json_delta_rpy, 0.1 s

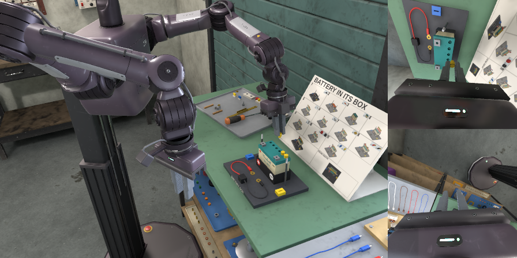R 355 -431 293, 0 1 -100, -87 50 1, 21. L 587 21 177, 11 -17 -98, 83 55 0, 12. Base. Camera 531 -984 814, -21 83 -52, 98 19 -8

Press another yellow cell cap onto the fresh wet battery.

{"right": {"position": {"x": 0.0, "y": -0.3, "z": -0.1}}, "left": {"position": {"x": -0.1, "y": -5.0, "z": -6.7}, "rotation": {"roll": 0.1, "pitch": 0.0, "yaw": -0.6}, "grip": 0.00}}
